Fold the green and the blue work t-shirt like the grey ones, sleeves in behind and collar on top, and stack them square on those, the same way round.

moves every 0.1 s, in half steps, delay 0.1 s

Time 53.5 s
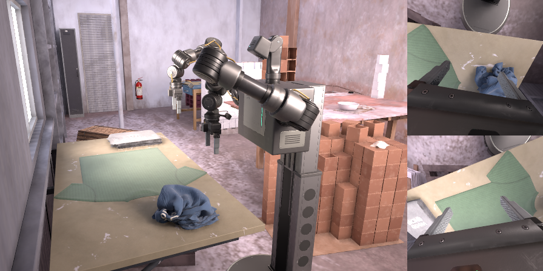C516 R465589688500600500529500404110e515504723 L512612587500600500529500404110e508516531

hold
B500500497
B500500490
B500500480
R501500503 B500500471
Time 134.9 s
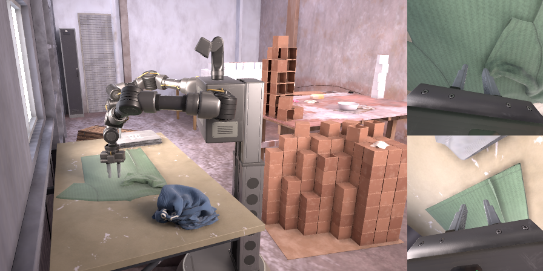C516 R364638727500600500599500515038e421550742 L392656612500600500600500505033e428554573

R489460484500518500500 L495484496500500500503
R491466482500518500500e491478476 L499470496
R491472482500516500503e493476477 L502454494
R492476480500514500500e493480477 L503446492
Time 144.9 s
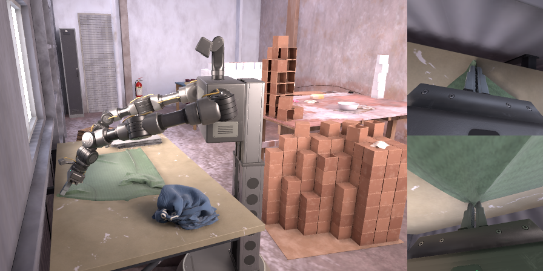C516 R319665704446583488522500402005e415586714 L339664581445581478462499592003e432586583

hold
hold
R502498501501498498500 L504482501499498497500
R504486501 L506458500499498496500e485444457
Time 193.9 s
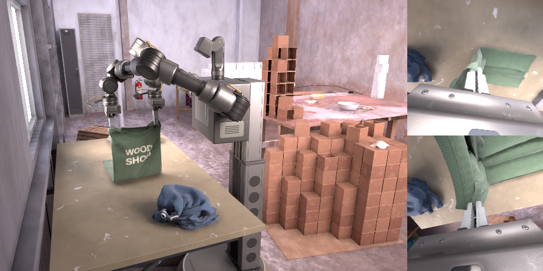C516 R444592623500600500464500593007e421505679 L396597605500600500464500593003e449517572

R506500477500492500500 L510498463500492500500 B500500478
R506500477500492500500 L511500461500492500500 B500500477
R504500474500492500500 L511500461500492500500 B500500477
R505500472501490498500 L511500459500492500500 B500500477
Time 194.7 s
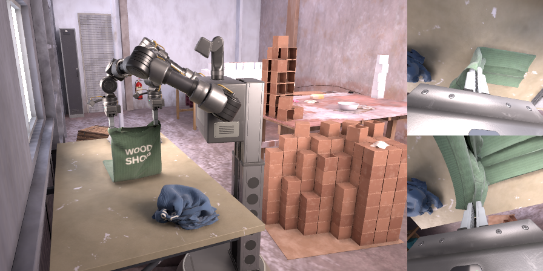C516 R444592624500600500465500593007e430504682 L396597606500600500464500593003e441515564

R506500475498490499500 L511500461500492500500 B500500481
R504500476500492500500 L511500461500492500500 B500500483
R506500477500492500500 L510500463500492500500 B500500485
R505498478500494500500 L509500465500494500500 B500500487
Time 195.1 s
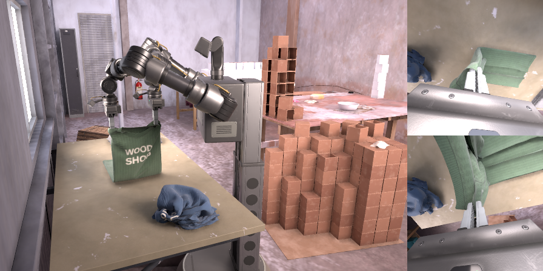C516 R444592623500600500464501593007e433505683 L396597605500600500463500593003e438515560

R504500480500494500500 L507498471500494500500 B500500489
R503500484500494500500 L506498477500494500500 B500500491
R504500489500496500500 L506500481500496500500 B500500494
R503498491500496500500 L505500485500496500500e507494485 B500500497
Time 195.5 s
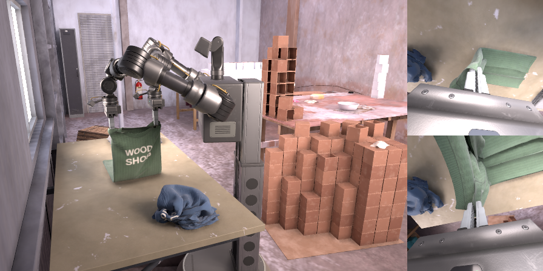C516 R444592622500600500462500593007e435505682 L397597603500600500462500593003e437515557

R503498491 L504500487
R503500492500498500500 L504500489500498500500
R501500496 L503498492
R501500498 L501498496
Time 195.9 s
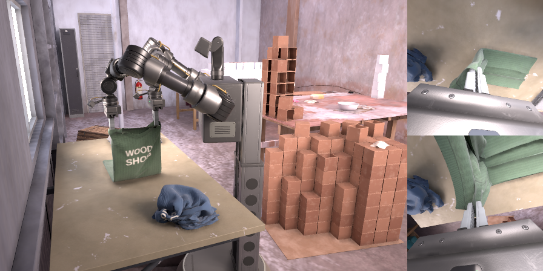C516 R445592620500600500461500592007e436505680 L397597601500600500461500592003e438514555

hold
L500500500
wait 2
R487500532 L487500532e498490539
R474502565 L475502563e493492578
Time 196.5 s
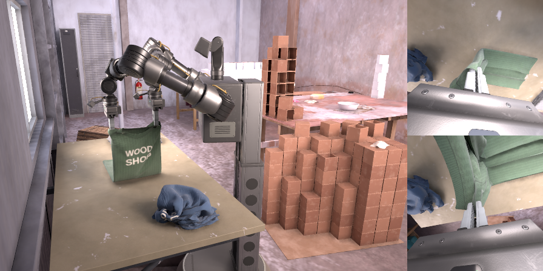C516 R445592621500600500461500592007e435505683 L397597601500600500461500592003e438513558

R468502584 L467500582e490502589
R468502584 L466502584
R474508567 L472508567
R479514552 L479514550
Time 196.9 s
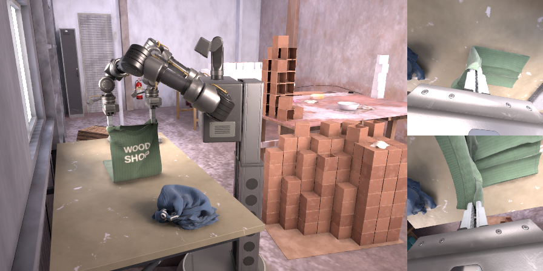C516 R438593638500600499461501592007e432506699 L390597618500600500461501592003e435516577

R480516548 L482516542
R480516548 L481516544
R487510534 L487510532
L496504513
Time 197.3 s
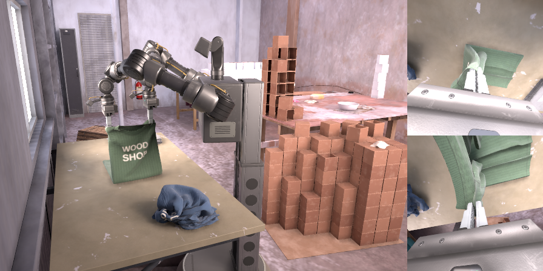C516 R433596648500600500461501592007e430509708 L386601627500600500461500592003e434520588

hold
R503498492502500501500
hold
hold
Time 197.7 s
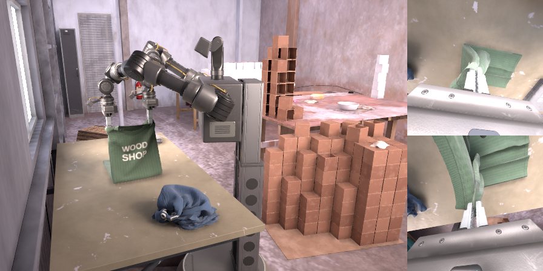C516 R433596648500600500461500592007e430508708 L386601627500600500461500592003e434520587

L499500502
L498500499
hold
hold
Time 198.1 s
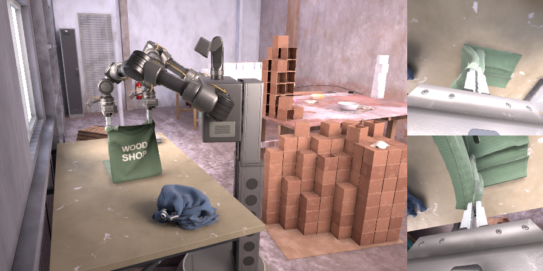C516 R433596649500600500461500592007e430508708 L386601628500600500461500592003e434520588

hold
hold
R500500500 L501500498 B500500499
R501500496 B500500497
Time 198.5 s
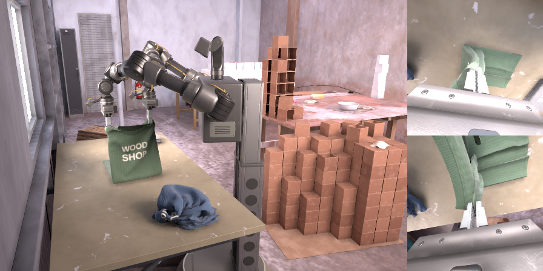C516 R433596648500600500461500592007e430508708 L386601627500600500461500592003e434520587

R502498494 L500498494 B500500494
R500498494500498500500 L501498490 B500500491
R500500494 L502498488500498500500 B500500489
R501500492500496500500 L502500486500496500500 B500500486
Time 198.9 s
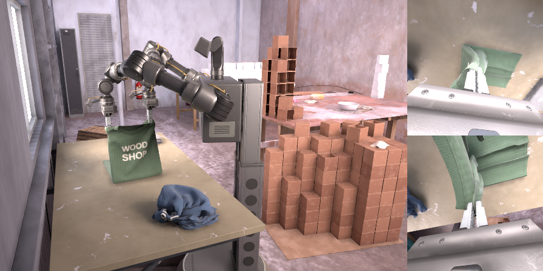C516 R433596649500600500462500593007e432508709 L386601629500600500462500593003e433520588

R498500487 L501500479500496500500 B500500484
R497500482500494500500 L502500473500494500500 B500500481
R499500479500494500500 L502498469500494500500 B500500480
R499498477500494500500 L503498465500494500500 B500500479
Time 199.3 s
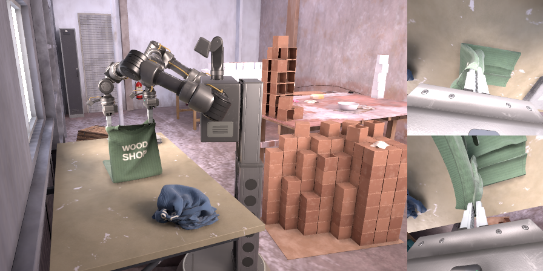C516 R433596651500600500464500593007e436508711 L385601631500600500463500593003e429519587

R498498474500492500500 L502500463500492500500 B500500479
R497500472500492500500 L503500459500492500500 B500500478
R497500472500492500500e501496471 L504500457500492500500 B500500477
R497500472500492500500e503494472 L502500456500492500500 B500500477
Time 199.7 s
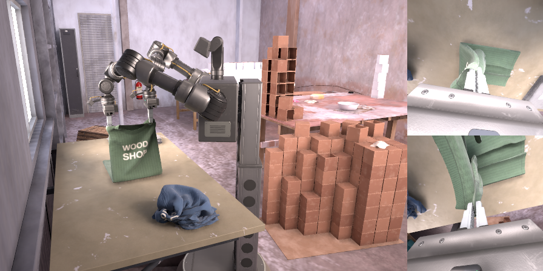C516 R433596652500600500465500594007e440508711 L385601633500600500464500593003e425518585

R497500472500492500500 L502500456500492500500 B500500478
R497498472500490500500 L502498456500492500500 B500500480
R497498472500490500500 L502498456500492500500 B500500481
R499500472500492500500 L503500459498492499500 B500500482
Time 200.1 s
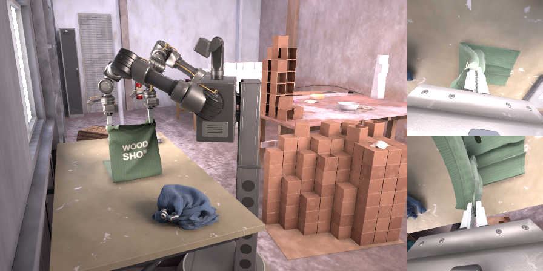C516 R433596652500600500464500593007e445508711 L385601633500600500465500594003e421518582

R498500474500494500500 L504500463498492499500 B500500484
R499500479500494500500 L502500467500492500500e502492467 B500500487
R498500480500494500500 L502500469500494500500 B500500490
R498498480500494500500 L501498471500496500500 B500500492
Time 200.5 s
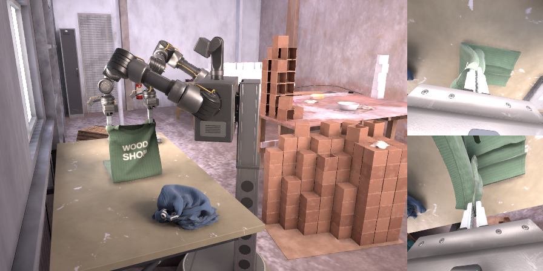C516 R433596651500600500464500593007e447508709 L385601631500600500463500593003e419517580

R499500485500496500500 L501498477500496500500 B500500495
R499500489500496500500 L501500484500496500500
R499500491 L500500487
R500498494 L501498490500498500500
